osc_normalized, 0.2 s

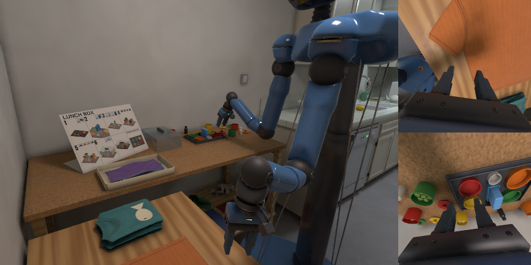R 353 -539 106, 23 -35 -91, 84 55 0, 42. L 403 529 50, 12 1 -99, 99 10 12, 47. Base. Camera 516 1020 516, -1 -96 -29, -100 0 2

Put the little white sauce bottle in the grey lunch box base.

[-0.226, -0.074, -0.004, 0.000, -0.008, -0.026, 0.11, 0.000, 0.000, 0.000, 0.000, 0.000, 0.000, 0.00, 0.000, 0.000, 0.000]
